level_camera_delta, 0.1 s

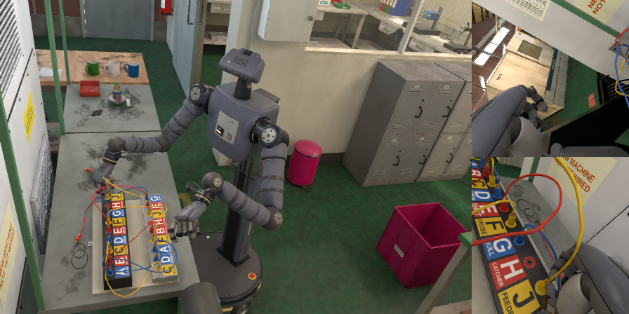R -406 1160 1330, 15 98 -10, -58 0 -81, 0, tips 17 36 106, 19 54 108, 7 45 63, -10 41 56, -21 41 51. L -34 980 929, 8 83 -55, 73 33 60, 35, tips 15 -12 111, 15 -81 112, 7 -44 74, -10 -40 66, -21 -39 59. Base. Camera 1237, 8 55 83, 99 -14 0

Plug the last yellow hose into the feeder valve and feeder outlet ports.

R501510501501500500500t503520487i505482486m500500501r499501500l500501500 L498501499500500500501t500501500i500500500m500500500r500500500l500500500
